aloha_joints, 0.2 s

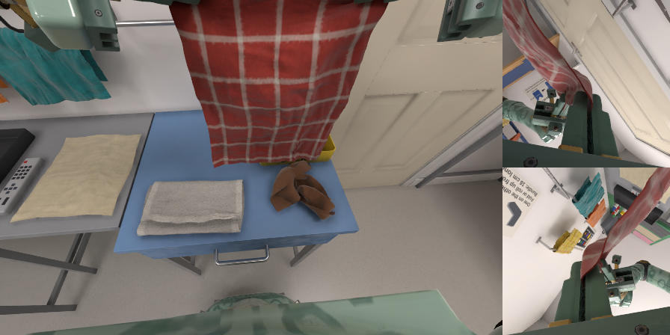R joints 81 71 -34 130 130 -55 140, 429 -151 1229, 40 88 -25, -67 9 -74, 2. L joints 106 54 -63 132 97 -46 170, 434 34 1230, 41 -88 -25, 66 10 74, 2. Torso joints 259. Base. Head -5 55. Camera 171 -7 1282, 57 -5 -82, -9 -100 0
[1.854, 0.935, -1.091, 2.302, 1.700, -0.807, 2.972, 0.02, 1.416, 1.234, -0.594, 2.264, 2.267, -0.955, 2.449, 0.02, 0.259, 0.000, 0.000, 0.000, -0.087, 0.961]

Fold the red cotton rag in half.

[1.829, 0.988, -1.073, 2.290, 1.763, -0.789, 2.896, 0.00, 1.457, 1.171, -0.644, 2.261, 2.172, -0.949, 2.537, 0.00, 0.259, 0.000, 0.000, 0.000, -0.087, 0.961]
